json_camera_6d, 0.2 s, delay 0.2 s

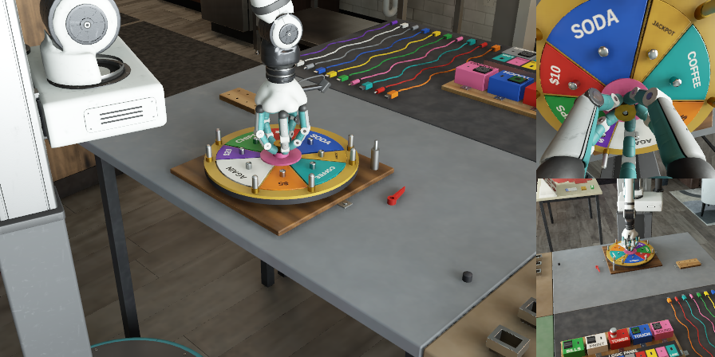R 28 -72 1445, 2 87 49, -53 42 -73, 24, tips 0 -20 146, 15 -12 145, 16 11 145, -5 20 146, -20 0 145. Base. Camera 725, -2 -87 -50
{"arm": {"position": [0.028, -0.072, 1.445], "rotation": [0.845, 0.251, -0.472, -0.535, 0.423, -0.731], "gripper": 0.024, "thumb": [0.000, -0.020, 0.146], "index": [0.015, -0.012, 0.145], "middle": [0.016, 0.011, 0.145], "ring": [-0.005, 0.020, 0.146], "little": [-0.020, 0.000, 0.145]}, "base": [0.000, 0.000, 0.000]}

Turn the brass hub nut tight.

{"arm": {"position": [0.028, -0.072, 1.444], "rotation": [0.836, 0.255, -0.487, -0.549, 0.419, -0.723], "gripper": 0.008, "thumb": [0.001, -0.003, 0.137], "index": [0.001, 0.008, 0.132], "middle": [-0.005, 0.001, 0.134], "ring": [-0.004, -0.009, 0.131], "little": [0.004, -0.010, 0.132]}, "base": [0.000, 0.000, -0.001]}
